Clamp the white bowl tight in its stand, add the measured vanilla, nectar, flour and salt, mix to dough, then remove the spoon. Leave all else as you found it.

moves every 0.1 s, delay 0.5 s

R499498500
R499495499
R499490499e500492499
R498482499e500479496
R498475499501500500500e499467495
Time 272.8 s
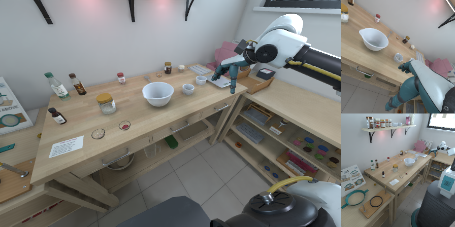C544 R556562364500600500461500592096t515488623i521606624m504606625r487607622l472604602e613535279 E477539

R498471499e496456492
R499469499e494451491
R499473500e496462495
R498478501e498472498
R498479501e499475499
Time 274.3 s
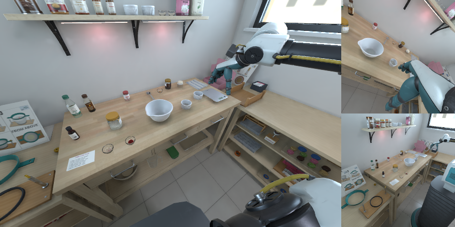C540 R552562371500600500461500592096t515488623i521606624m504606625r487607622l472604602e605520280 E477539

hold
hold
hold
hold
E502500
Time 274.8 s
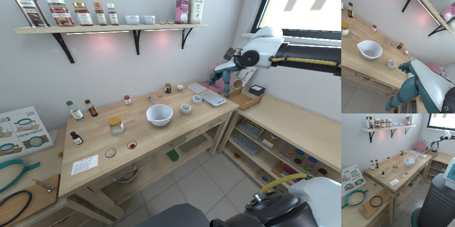C540 R552564373500600500461500592096t515488623i521606624m504606625r487607622l472604602e605520281 E477539

E519502
E546504
E573507
E582508
E568506
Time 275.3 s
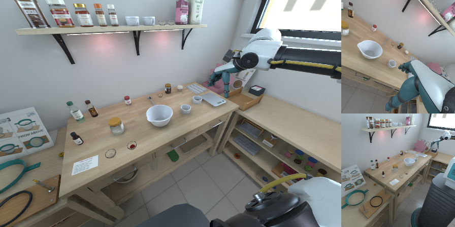C540 R552564373500600500461500592096t515488623i521606624m504606625r487607622l472604602e605520282 E478539

hold
hold
hold
hold
hold
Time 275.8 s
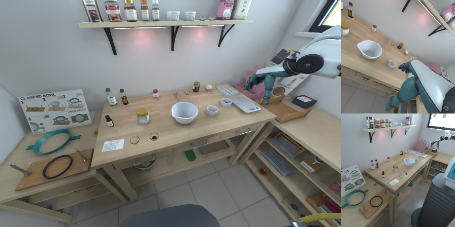C541 R591564352500600500489500599096t515488623i521606624m504606625r487607622l472604602e616520249 E494541

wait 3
R499498501
R500497503501501500500
R501495506503501500500
R501494508505501500500
R502493509506502501500
R503492511507502501500
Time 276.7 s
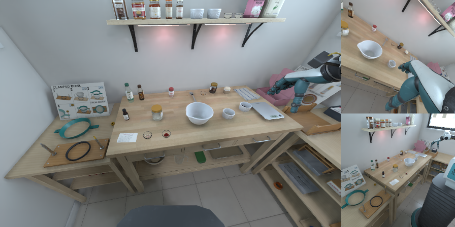C542 R602564342500600500499500600096t515488623i521606624m504606625r487607622l472604602e617520237 E500541

R504490513509503501500
R504488515510503501500
R504486516511503502500
R505484517513503502500
R506483517514503502500
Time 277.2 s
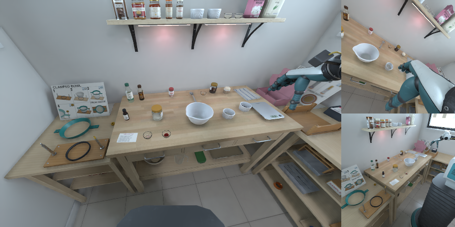C542 R604562345499600507501493600096t515488623i521606624m504606625r487607622l472604602e618521238 E500541

R506481518515503503500
R505479518516502503500
R504478517517502503500
R504476516518501504500
R503475515519501504500
